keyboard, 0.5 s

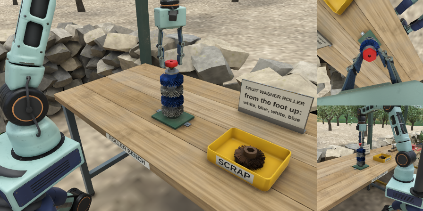R 32 270 841, 0 100 0, -94 0 -34, 57. Base. Camera 523, -2 48 88, 100 5 0

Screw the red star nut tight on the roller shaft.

> r1 w1 q59
